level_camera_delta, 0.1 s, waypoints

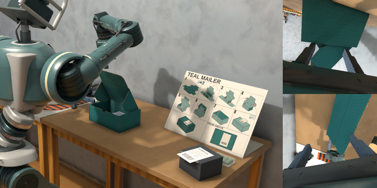R -137 381 1678, 17 97 18, -24 22 -95, 98. L -201 585 1721, 86 10 -50, 50 -2 86, 70. Base. Camera 684, 1 31 95, 100 -4 0

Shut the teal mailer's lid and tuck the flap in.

R510509512502498497500 L508506499501499500500 B500500500
